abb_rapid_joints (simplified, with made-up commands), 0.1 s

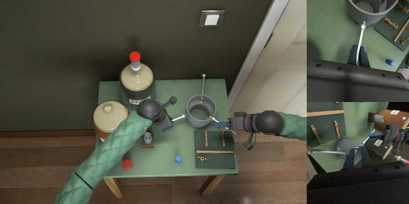R joints 64 40 -64 123 -116 61 80, 700 29 165, 36 65 -67, -11 74 66, 18. L joints 81 54 -85 105 -82 65 -32, 787 205 84, 9 -46 -89, -98 -18 0, 8. Torso joints 554. Base. Camera 299 372 1297, 44 -8 -90, -19 -98 0
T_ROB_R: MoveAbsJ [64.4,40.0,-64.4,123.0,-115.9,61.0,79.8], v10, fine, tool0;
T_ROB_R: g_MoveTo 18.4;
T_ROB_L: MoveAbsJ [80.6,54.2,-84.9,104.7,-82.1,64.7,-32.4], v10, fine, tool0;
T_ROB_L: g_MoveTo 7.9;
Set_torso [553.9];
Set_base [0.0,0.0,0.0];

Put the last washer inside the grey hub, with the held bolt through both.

T_ROB_R: MoveAbsJ [64.2,36.7,-60.6,117.8,-110.6,65.7,99.1], v300, fine, tool0;
T_ROB_R: g_MoveTo 16.2;
T_ROB_L: MoveAbsJ [80.6,54.2,-84.9,104.8,-82.1,64.7,-32.4], v10, fine, tool0;
T_ROB_L: g_MoveTo 0.0;
